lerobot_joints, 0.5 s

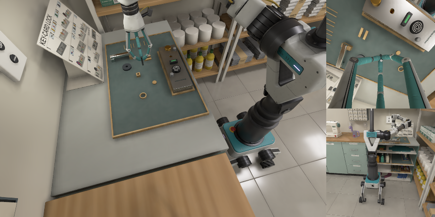R joints 135 54 -110 85 -72 98 120, 597 -298 972, 0 1 -100, 3 100 1, 4, tips 0 -7 199, 8 5 200, -9 4 199. Torso joints 190. Base. Camera 609 313 1466, -7 -53 -84, -97 24 -7
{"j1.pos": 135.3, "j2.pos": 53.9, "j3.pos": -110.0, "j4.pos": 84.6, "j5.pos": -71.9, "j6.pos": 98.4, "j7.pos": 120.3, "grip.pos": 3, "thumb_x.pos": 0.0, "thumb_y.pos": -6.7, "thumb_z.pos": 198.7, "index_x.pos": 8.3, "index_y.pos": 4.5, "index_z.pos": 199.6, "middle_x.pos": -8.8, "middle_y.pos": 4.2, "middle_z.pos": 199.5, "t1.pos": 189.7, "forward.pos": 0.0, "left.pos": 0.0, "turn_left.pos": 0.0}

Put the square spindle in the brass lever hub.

{"j1.pos": 142.2, "j2.pos": 69.8, "j3.pos": -109.5, "j4.pos": 104.0, "j5.pos": -70.8, "j6.pos": 104.2, "j7.pos": 125.2, "grip.pos": 0, "thumb_x.pos": 0.0, "thumb_y.pos": -4.7, "thumb_z.pos": 198.7, "index_x.pos": 1.1, "index_y.pos": 1.7, "index_z.pos": 197.3, "middle_x.pos": -1.4, "middle_y.pos": 1.9, "middle_z.pos": 197.2, "t1.pos": 189.4, "forward.pos": 0.0, "left.pos": 0.0, "turn_left.pos": 0.0}
